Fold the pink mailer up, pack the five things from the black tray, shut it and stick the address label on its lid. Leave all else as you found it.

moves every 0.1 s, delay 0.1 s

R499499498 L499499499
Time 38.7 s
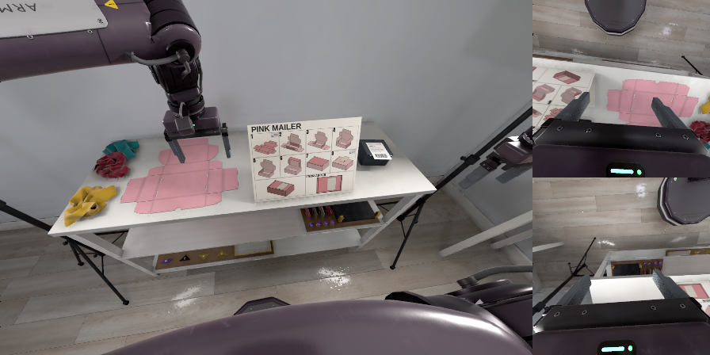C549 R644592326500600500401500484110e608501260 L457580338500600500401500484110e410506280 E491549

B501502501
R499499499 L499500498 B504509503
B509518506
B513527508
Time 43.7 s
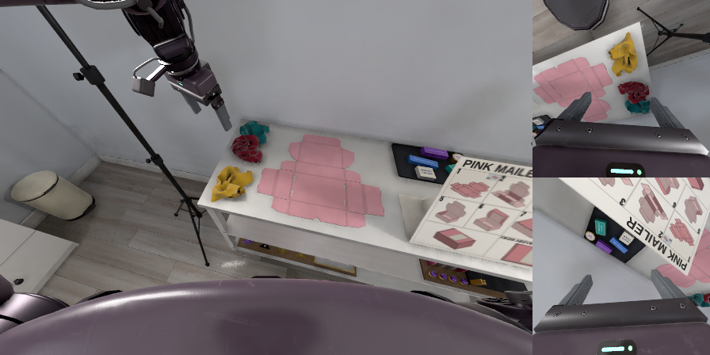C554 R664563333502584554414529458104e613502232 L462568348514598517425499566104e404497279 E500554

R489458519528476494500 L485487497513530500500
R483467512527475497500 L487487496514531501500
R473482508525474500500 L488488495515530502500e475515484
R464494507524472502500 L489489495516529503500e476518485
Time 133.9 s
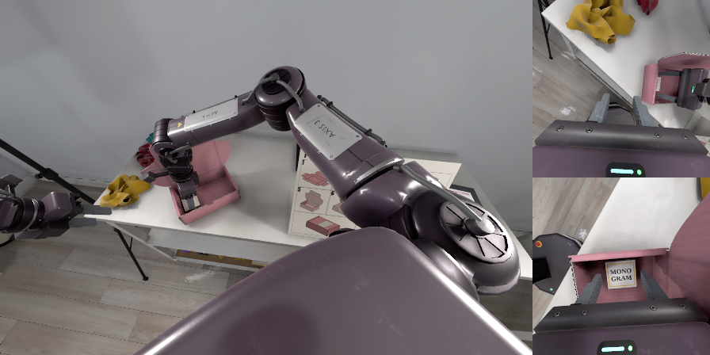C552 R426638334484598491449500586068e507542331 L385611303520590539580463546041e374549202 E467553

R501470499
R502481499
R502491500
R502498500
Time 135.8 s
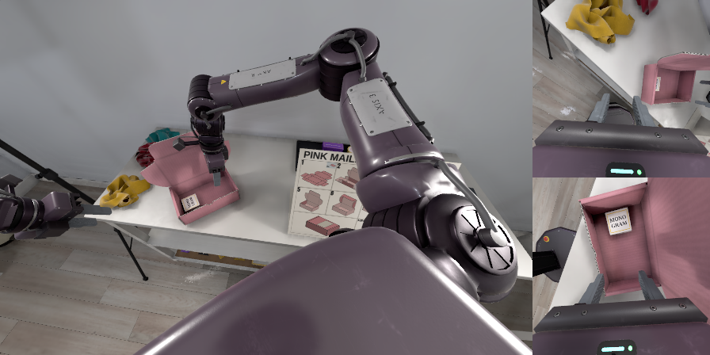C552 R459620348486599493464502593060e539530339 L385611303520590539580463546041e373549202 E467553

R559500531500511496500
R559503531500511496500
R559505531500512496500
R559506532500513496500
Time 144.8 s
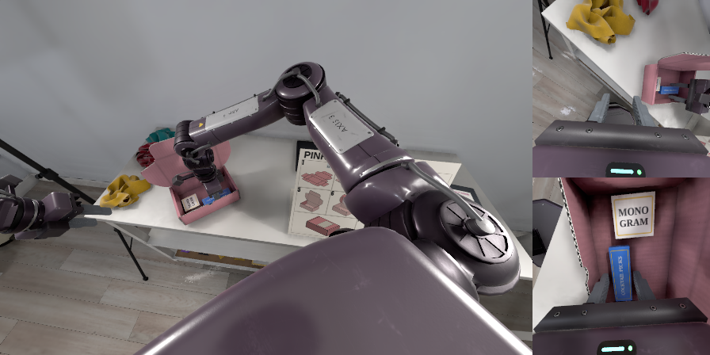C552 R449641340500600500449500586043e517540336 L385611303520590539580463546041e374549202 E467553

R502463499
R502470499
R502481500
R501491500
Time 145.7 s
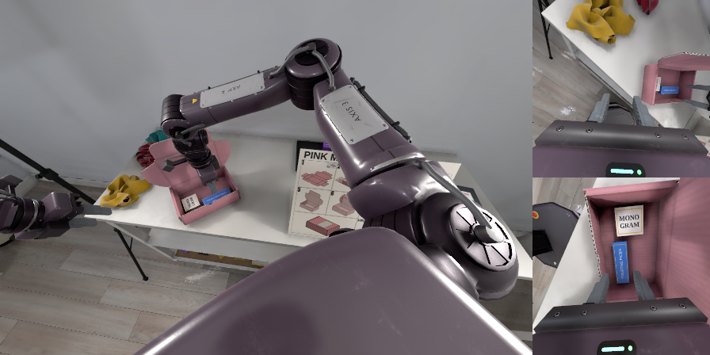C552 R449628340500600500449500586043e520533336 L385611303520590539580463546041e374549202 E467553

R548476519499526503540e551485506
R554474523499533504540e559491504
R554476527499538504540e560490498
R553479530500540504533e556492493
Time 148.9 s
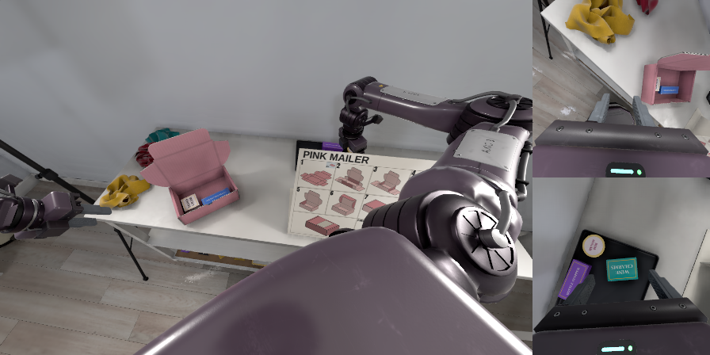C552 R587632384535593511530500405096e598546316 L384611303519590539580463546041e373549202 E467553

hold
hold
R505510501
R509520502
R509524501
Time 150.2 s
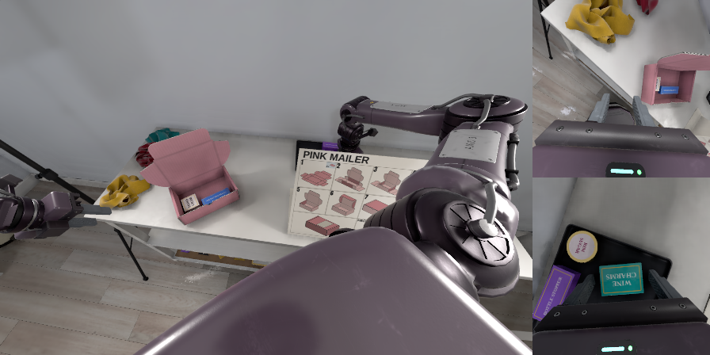C552 R591647385536593511530500405096e596548319 L384611303519590539580463546041e373549202 E467553

hold
hold
hold
hold
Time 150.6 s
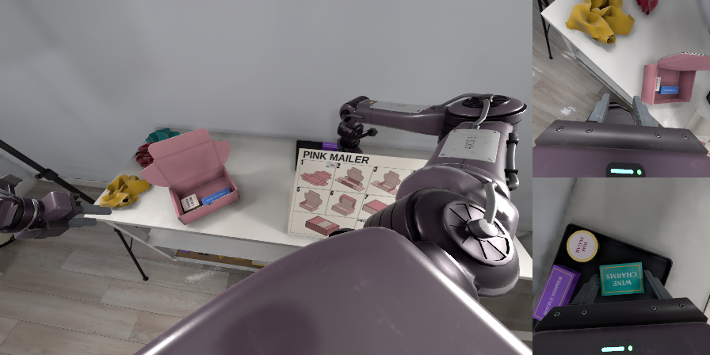C552 R591647385536593511530500405070e595548319 L384611303519590539580463546041e373549202 E467553

hold
hold
hold
R496482501501499500500
R488467503501497500500
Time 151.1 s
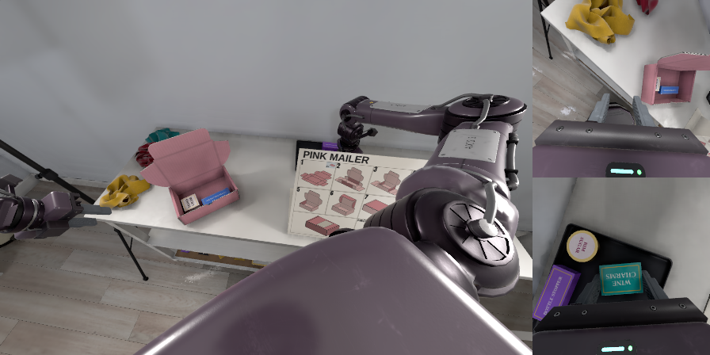C552 R591646385536593511530500405068e595548319 L384611303519590539580463546041e373549202 E467553

R468471509502493500500
R449483516503488500500
R438489518504484500500
R436490514505482500500e478491517
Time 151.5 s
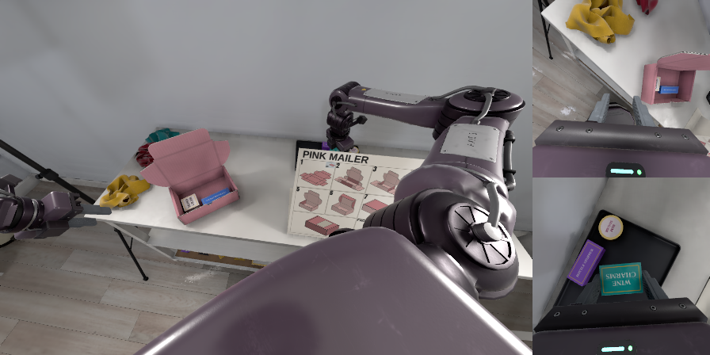C552 R574636391533592519543504410068e593546321 L384611303519590539580463546041e373549202 E467553

R436489509506480500500
R437488505506479500500
R437490499505478500500
R436490495504477499500
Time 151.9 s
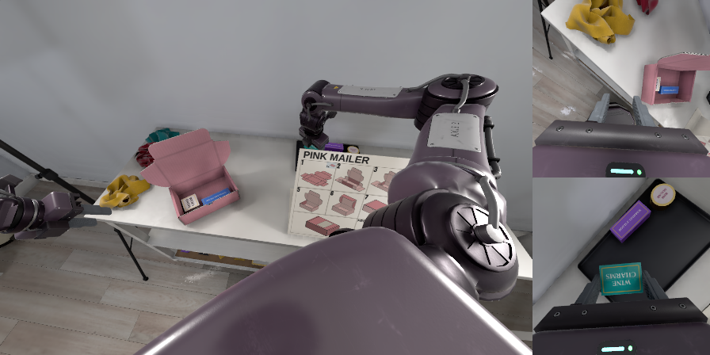C552 R546632395525590536568510428068e585543327 L384611303519590539580463546041e373549202 E467553

R436490489504477498500
R437491484504476498500e474493514
R439492479502476497500e473491512
R441491475501476496500e470492512
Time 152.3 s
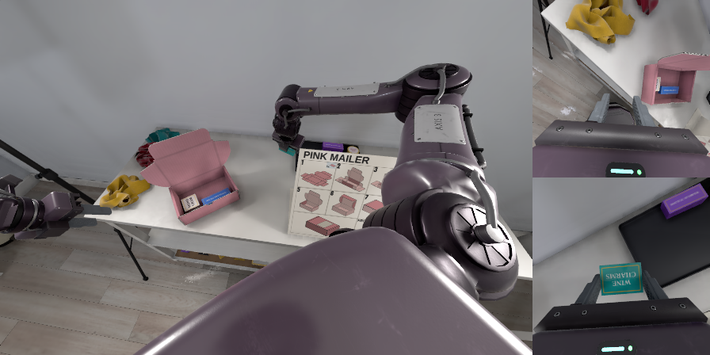C552 R518628389513587548590510457068e576541333 L385611303520590539580463546041e373549202 E467553

R443492470500476496500e469493511
R445494466499476497500e470493509
R446495463498476497500
R448496461497477496500
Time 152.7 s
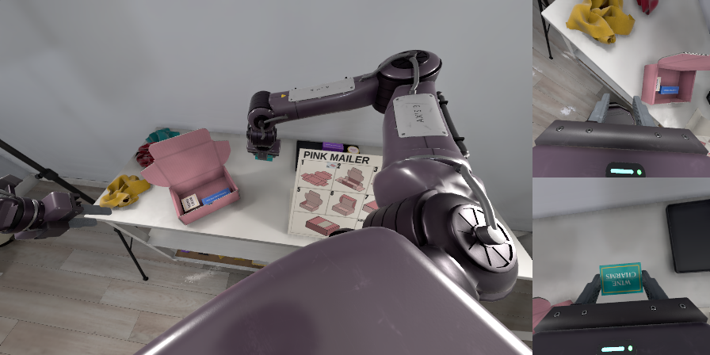C552 R493625376500587550600505493068e564537337 L385611303520590539580463546041e373549202 E467553

R449497460497478497500
R449498460496479497500
R448500460495480497500e457497502
R447502462495481498500e454497499
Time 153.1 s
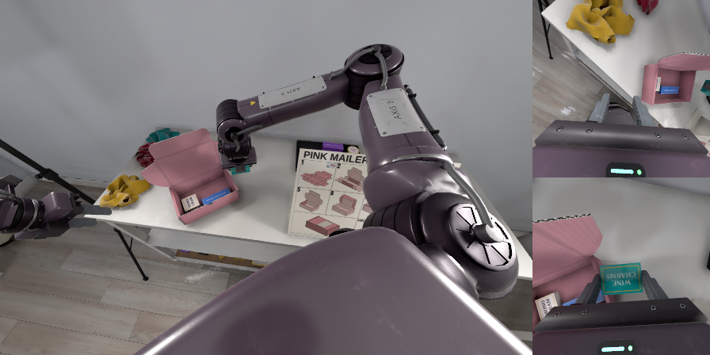C552 R470624359489590543597499526068e548536340 L385611303520590539580463546041e373549202 E467553

R444505470496483499500
R445509479496485499500
R458520492497490500500
R475532502499495501500
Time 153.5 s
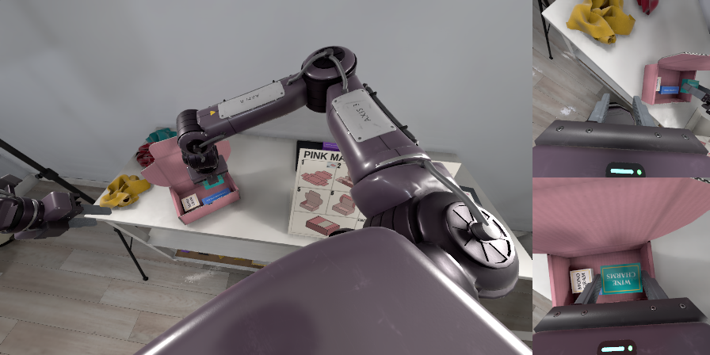C552 R444630347482593533587499550068e525538338 L385611303520590539580463546041e374549202 E467553

R491537506500498501500
R499534504
R502526501
R502518501
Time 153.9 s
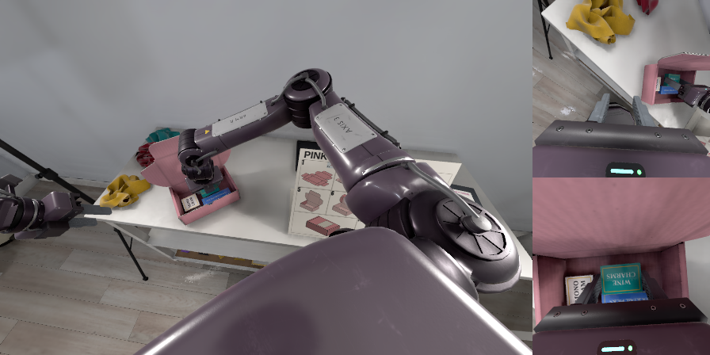C552 R441643348481593532586500551068e520545337 L385611303520590539580463546041e374549202 E467553

R502509500500500500500
hold
hold
hold
R503502499500500500514
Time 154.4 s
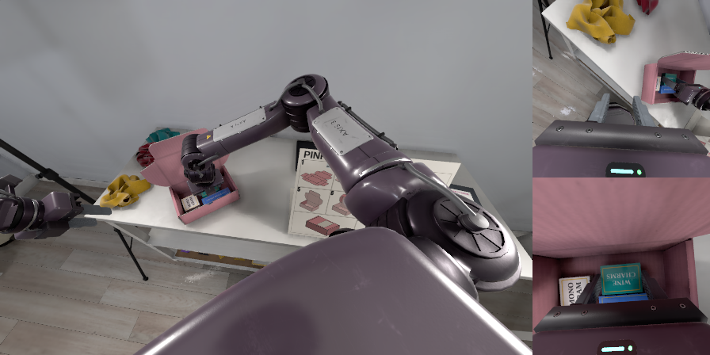C552 R441646349481593533586500551068e520548337 L385611303520590539580463546041e373549202 E467553

R503498499500500500511
R504482499e502489501
R503463498e504479501
R504456496e505475500
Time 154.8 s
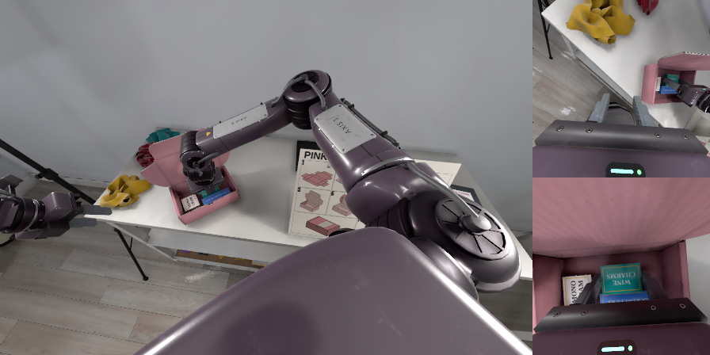C552 R441641349481593533586500551078e521546337 L385612303520590539580463546041e374549202 E467553

R505461494e507481500
R503476496e504491500
R502492499e498496499
Re498499499
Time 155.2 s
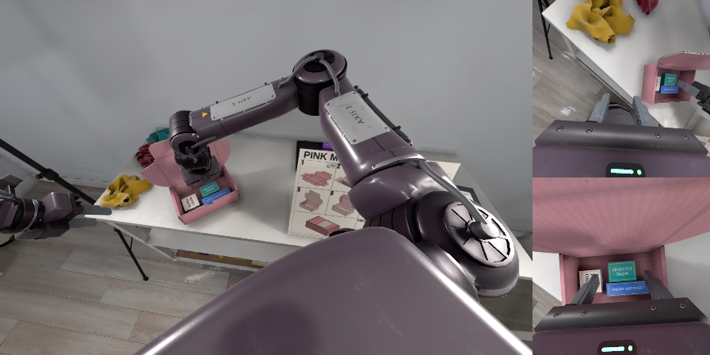C552 R442628347480592533586500551079e524537338 L385611303520590539580463546041e373549202 E467553

hold
hold
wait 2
R502499500
R503499501
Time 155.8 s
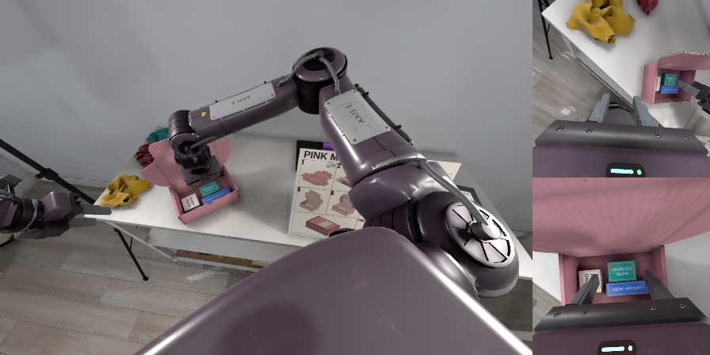C552 R442628347481593533586500551079e524536338 L385611303520590539580463546041e373549202 E467553

hold
hold
R501500499
hold
R504499501500501500489
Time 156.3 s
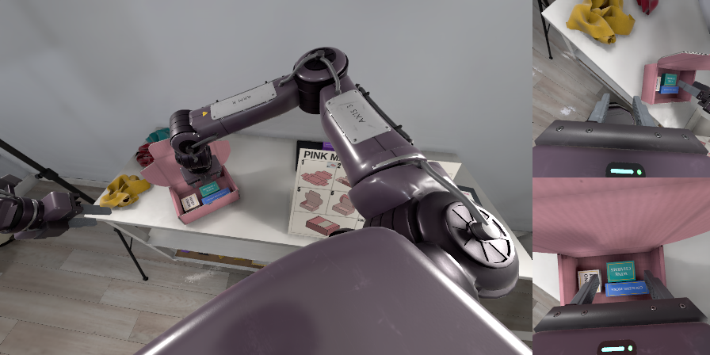C552 R443628347481593533586500551079e524536338 L385611303520590539580463546041e374549202 E467553

R517494507500503500500
R532489515500507501500
R544487523501511501500
R552486529501514500500
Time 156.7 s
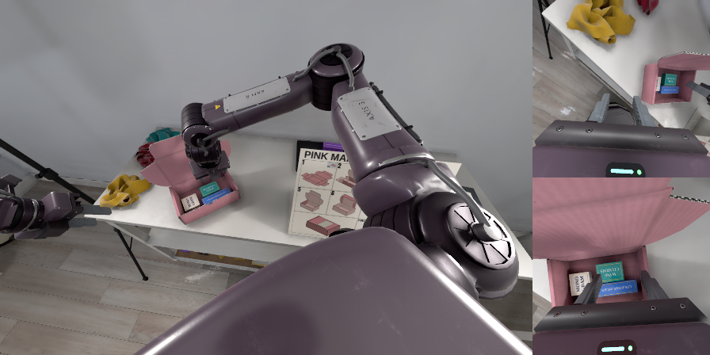C552 R452625352483592534590500544068e531535339 L385611303520590539580462546041e374549202 E467553

R554486531501515500500
R553488532502517500500e538495498
R554490533503518500500e536495496
R554491532502519500500
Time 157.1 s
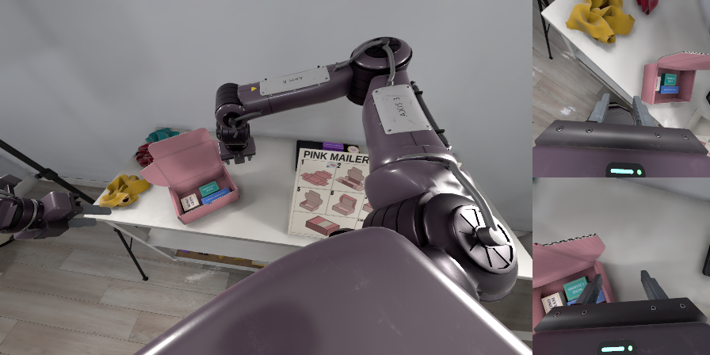C552 R475619366491591540598500522068e549533339 L385611303520590539580463546041e373549202 E467553

R555492532502520500500
R556494532502521500500
R556496531503521499500
R557498529503521499500e519502494
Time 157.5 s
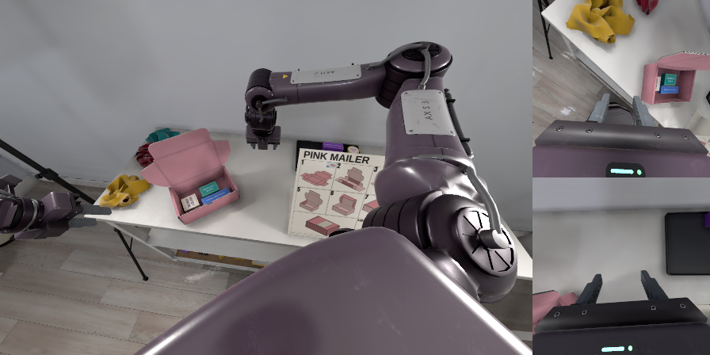C552 R499616381504590543600501491068e564534336 L385611303520590539580463546041e373549202 E467553

R558500527503521499500
R558501525503522499500
R559503523502522499500
R560505521502521499500
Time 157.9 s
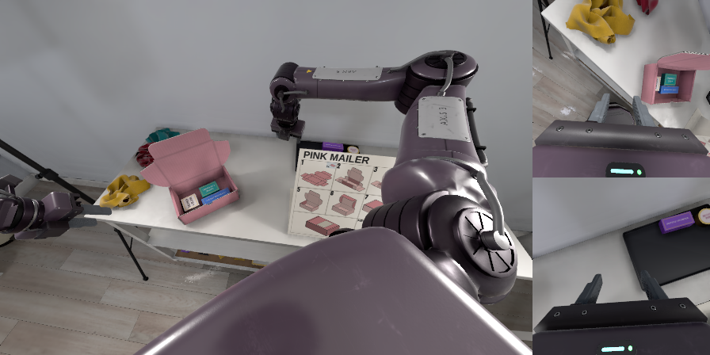C552 R524617393519588543591500459068e574536333 L385611303520590539580463546041e373549202 E467553

R561507517502521498500
R561508514502521498500e508503496
R560509512502520498500
R560510509502519498500
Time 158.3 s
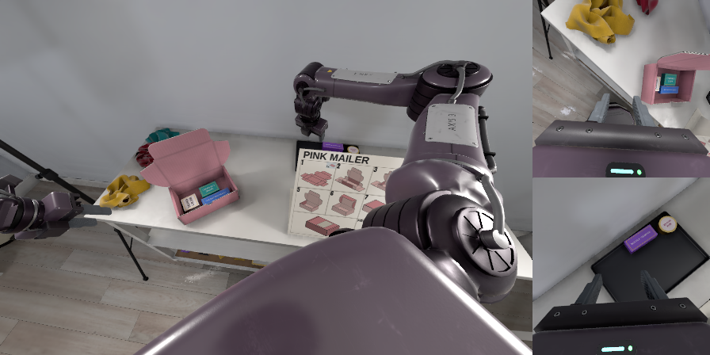C552 R551621401534587536573500432068e580539330 L384611303520590539580463546041e373549202 E467553

R561513505502518498500
R561514503502517498500
R560515501502515498500
R558515499501514498500
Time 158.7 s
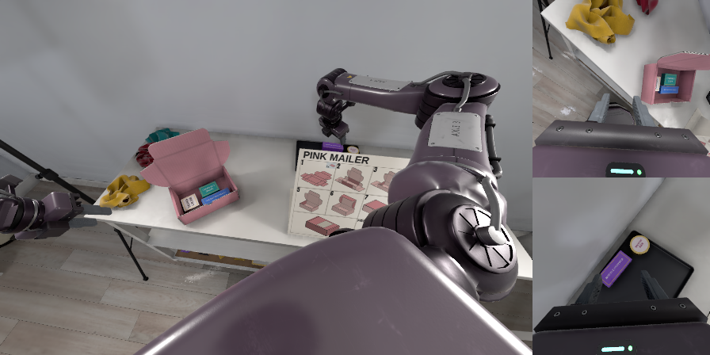C552 R581628403546585527550500413068e586543327 L384611303520590539580463546041e373549202 E467553

R548513497501511499500
R535509496501507499500
R519504497501504499500
R505500498
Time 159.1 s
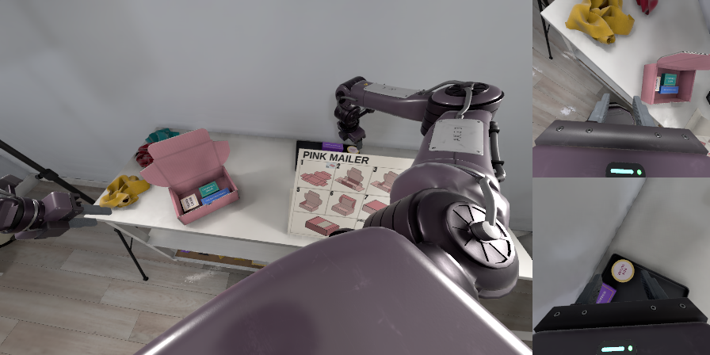C552 R597633403550584521539500408068e588545325 L384611303519590539580463546041e373549202 E467553

R499498499500500500500
hold
hold
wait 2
R499498498
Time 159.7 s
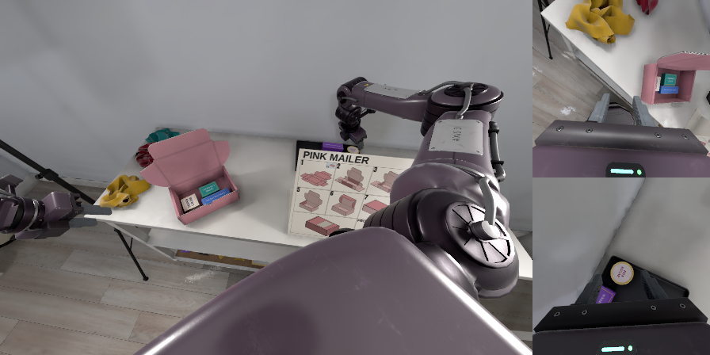C552 R597633403550584521539500408068e588546325 L384611303519590539580463546041e373549202 E467553

R498498497
hold
hold
hold
R507514502e491501505
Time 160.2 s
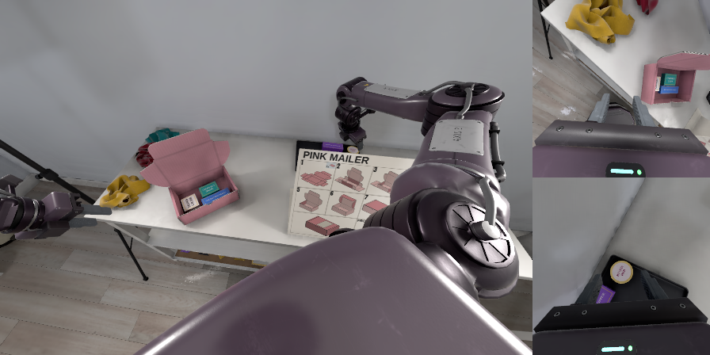C552 R597632402550584521539500408068e589546325 L384611303519590539580463546041e373549202 E467553

R513528505e488507509
R510531504e488512509
R504527501e490512507
R501515499
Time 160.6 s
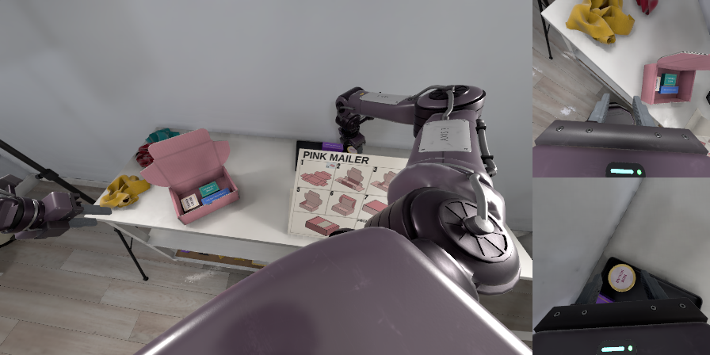C552 R600642404550584521539500408068e585548327 L384611303519590539580463546041e373549202 E467553

hold
hold
hold
R500499499500500500472
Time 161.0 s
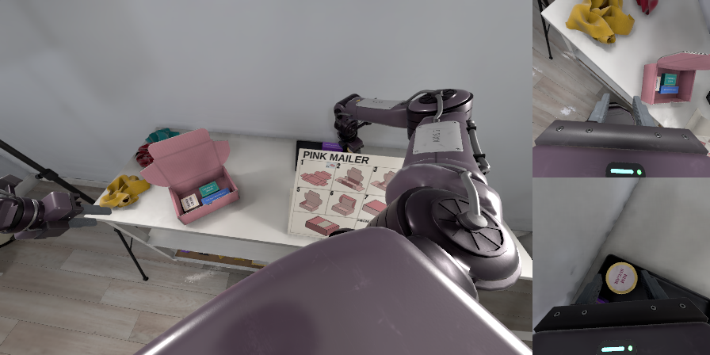C552 R601646404550584521539500408068e584550328 L384611303519590539580463546041e373549202 E467553

hold
hold
hold
hold
hold
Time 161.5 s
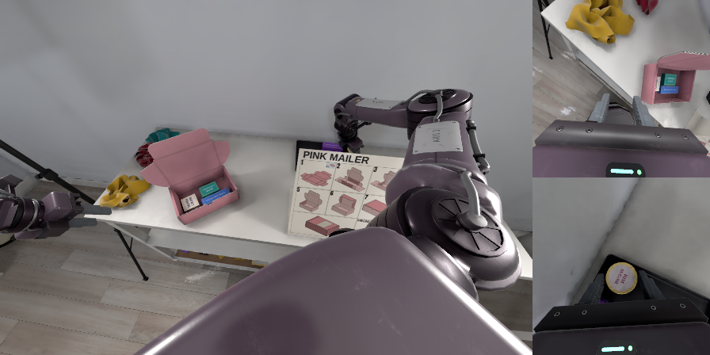C552 R601646404550584521539500408054e584550328 L384611303519590539580463546041e373549202 E467553

hold
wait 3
R496481499500499500500
R488464499500498500500
R468461499500493500500
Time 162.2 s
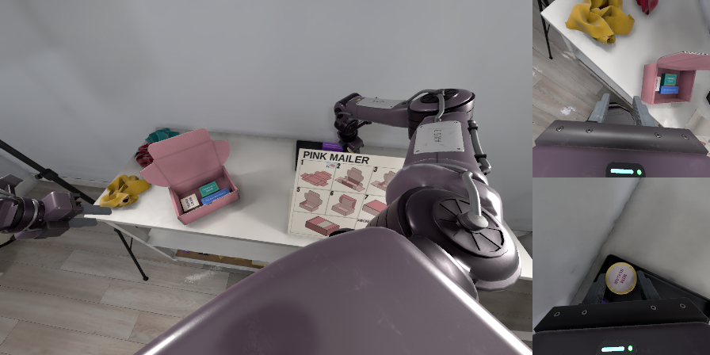C552 R600644404550584521539500408052e585549327 L384611303519590539580463546041e373549202 E467553

R449467499500488500500
R440472498500486500500
R438476495500485500500
R437478493500483500500
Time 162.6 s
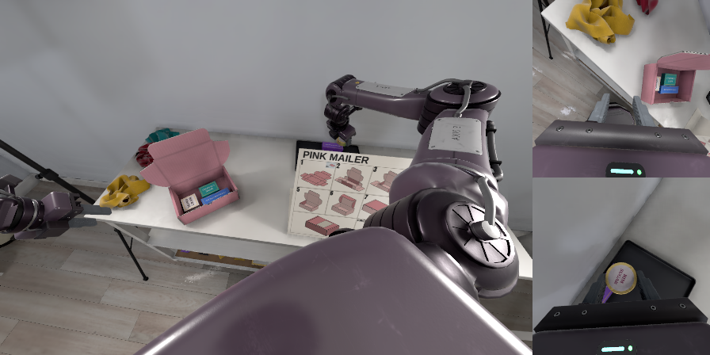C552 R581629404546584529553500415052e587545326 L384611303519590539580463546041e373549202 E467553

R437479490500481500500e487490509
R437482487500480500500e487490508
R436485484500480500500e484491509
R436488481500479500500e482492510
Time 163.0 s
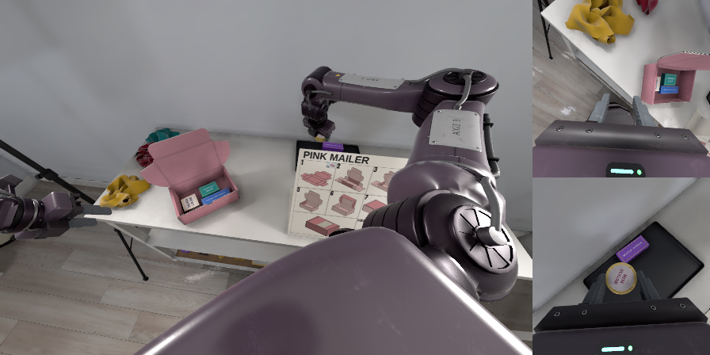C552 R553620401536584541575500434052e583541328 L384611303520590539580463546041e373549202 E467553

R436489480500478500500e481488509
R437492478499478500500e477486510
R438495475499478500500e476490510
R438497473500478501500e477493509
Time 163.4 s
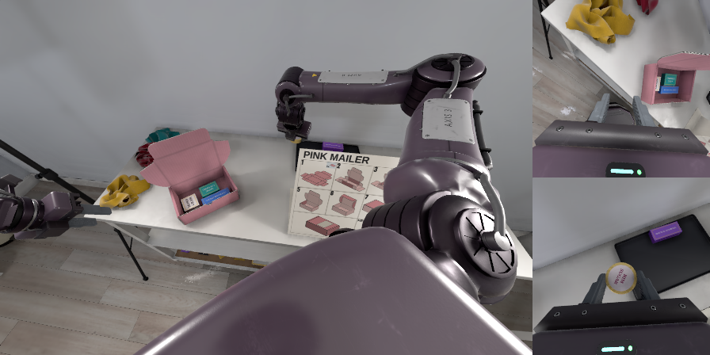C552 R525616392521584550592499462052e575536332 L384611303520590539580463546041e373549202 E467553

R438500471500478501500
R439502470500478500500
R440504469500478500500
R441505468500479501500e465499508
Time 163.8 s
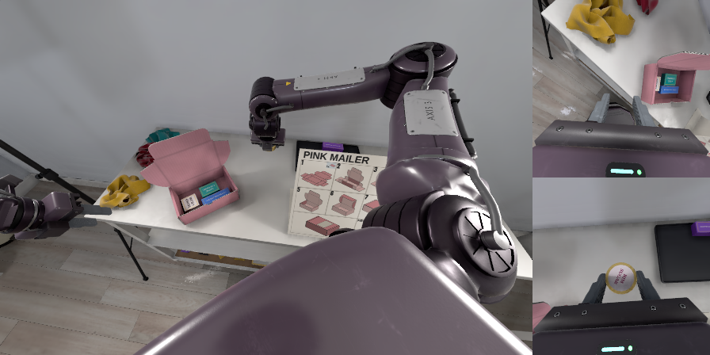C552 R497616380504584555600499494052e564534336 L385611303520590539580463546041e373549202 E467553

R442507467500480501500e462500507
R442509467500481500500e461501505
R443511466499482500500e458503503
R443513467500483501500
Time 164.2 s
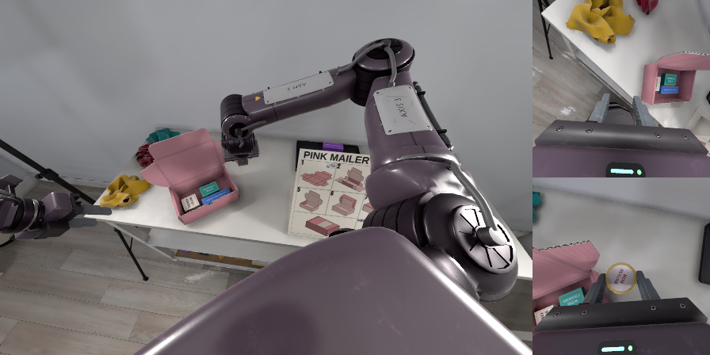C552 R468620364485584552596499528052e543534340 L385611303520590539580463546041e373549202 E467553

R445515468500484501500
R451519472500487500500
R459524478500490501500
R476530488
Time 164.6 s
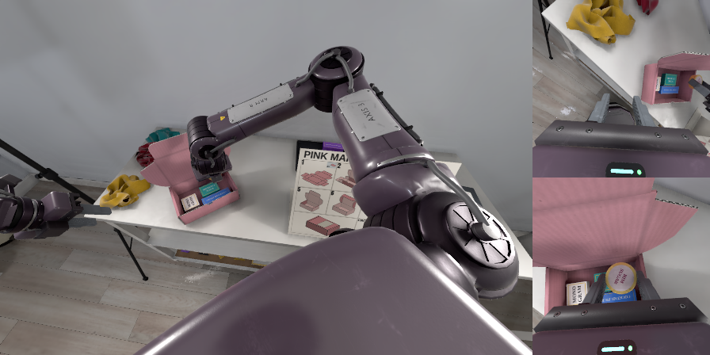C552 R447627352475584548588499547052e529537339 L385611303520590539580463546041e374549202 E467553

R493532498500498501500
R501525502
R503516502
R503507500
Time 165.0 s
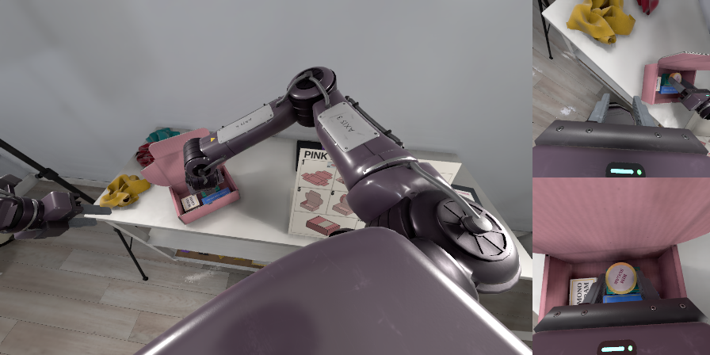C552 R440639349472584547586500552052e523545338 L385611303520590539580463546041e374549202 E467553

hold
R501500500
hold
R501500500500500500514
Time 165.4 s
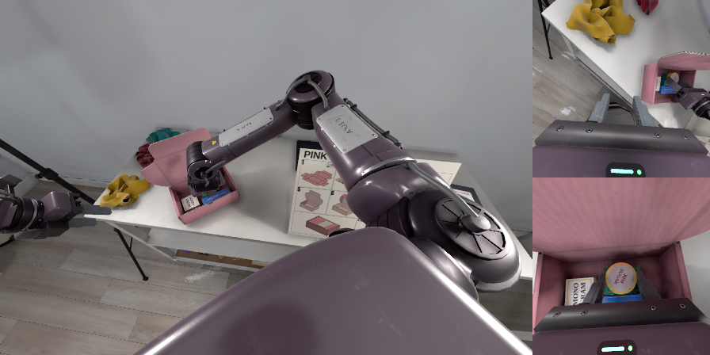C552 R440641349472584547586500552052e522546338 L385611303520590539580463546041e374549202 E467553

R501500500500500500510
hold
hold
R502497500
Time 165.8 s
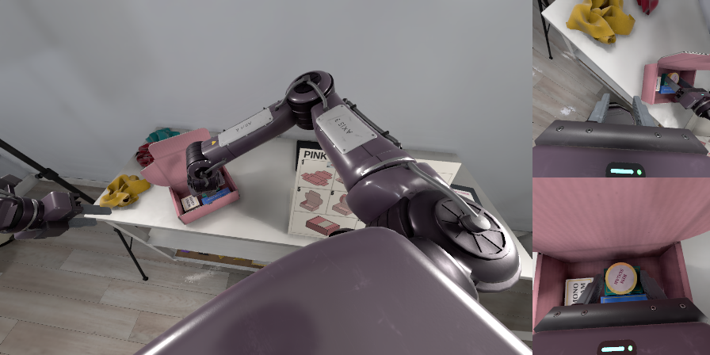C552 R440642349472584547586500552066e522546338 L385611303520590539580463546041e374549202 E467553

R502484499
R502471499
R502467498
R503470496
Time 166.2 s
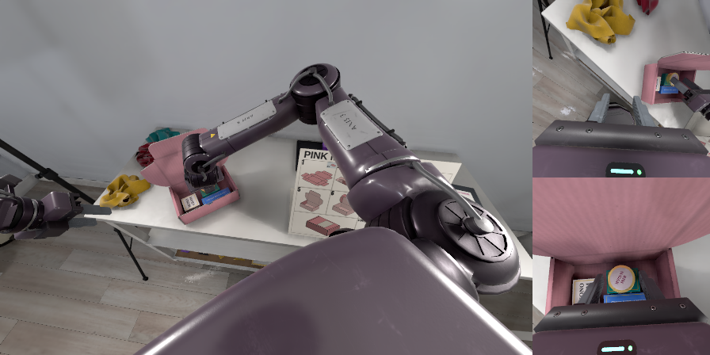C552 R440632349472584547586500552062e524542338 L385611303520590539580463546041e373549202 E467553

R502482497
hold
hold
hold
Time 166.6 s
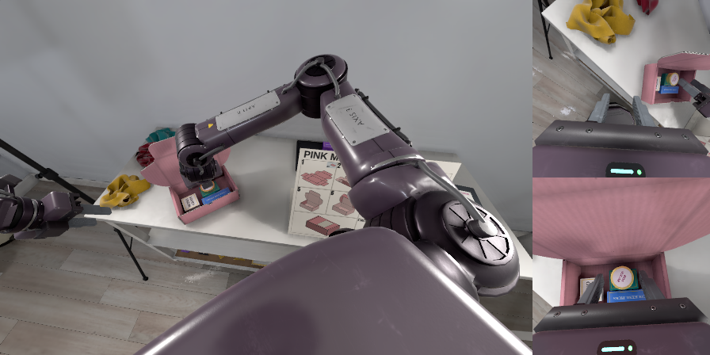C552 R441627348472584547586500552062e525539338 L385611303520590539580463546041e374549202 E467553

R502499500
R510496503500501500540
R524491510500503500540
R538487518499504500540
R549485525499506500540
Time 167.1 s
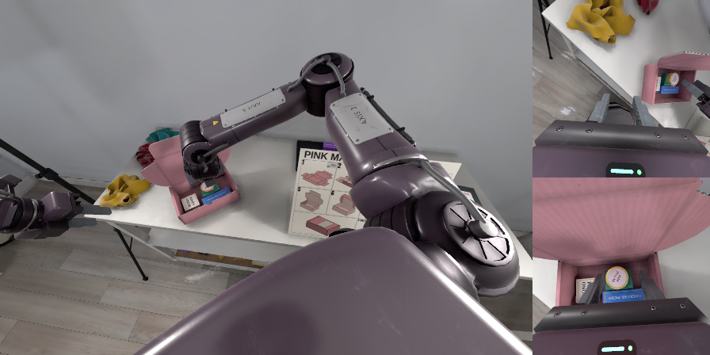C552 R446626351473584547587500550066e530538339 L385611303520590539580462546041e374549202 E467553

R554486528499507499530e550490500
R554487530498508499500
R553488531498508499500
R553490532498509499500
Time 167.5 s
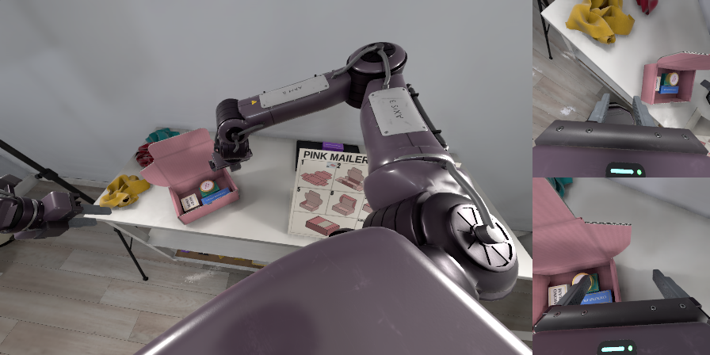C552 R470619364479585548592500539110e557535339 L385611303520590539580463546041e373549202 E467553

R553492533498509499500
R553493533498509499500e536501488
R554495532498510499500
R554497531498510499500
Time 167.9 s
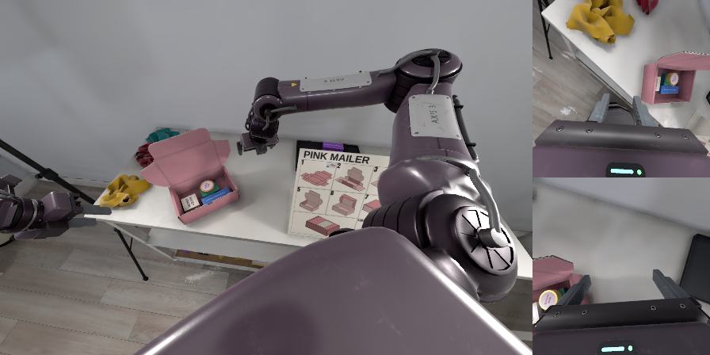C552 R490616377486587547596500528110e571536334 L385611303520590539580463546041e373549202 E467553

R555500530498510499500
R555502528498510500500
R556504526499510500500
R557506525499510499500
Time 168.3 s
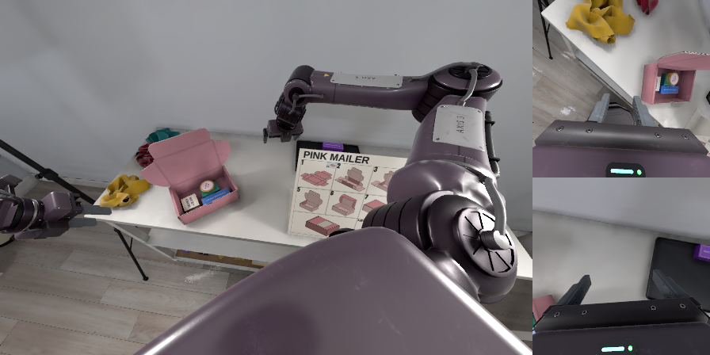C552 R514616391493589546599500513110e584540328 L385611303520590539580463546041e373549202 E467553

R557508522498510499500e514504489
R557510519498509500500e514505489
R558511517499509500500e513506489
R559515513498509500500
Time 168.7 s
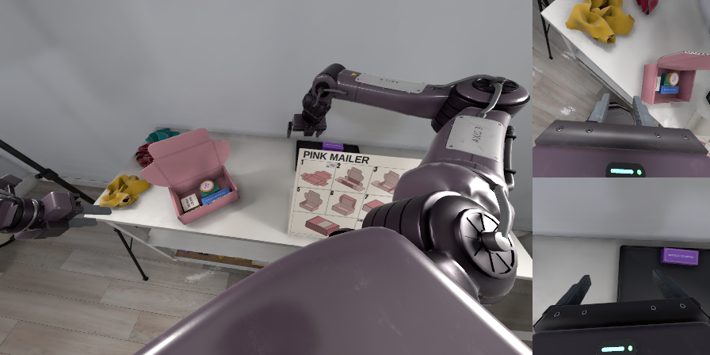C552 R539620401500590544600500499110e593543322 L384611303520590539580463546041e373549202 E467553

R558515510499508500500
R558517507499507500500
R552516505499506500500
R542513502499504500500
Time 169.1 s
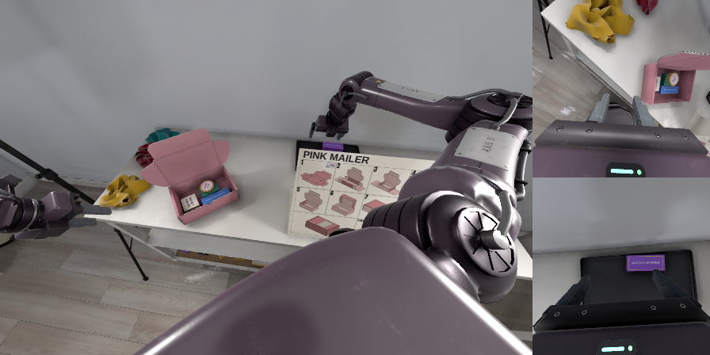C552 R565627407505591541599500487110e598546316 L384611303520590539580463546041e373549202 E467553

R527508501500503500500
R511503499
hold
hold
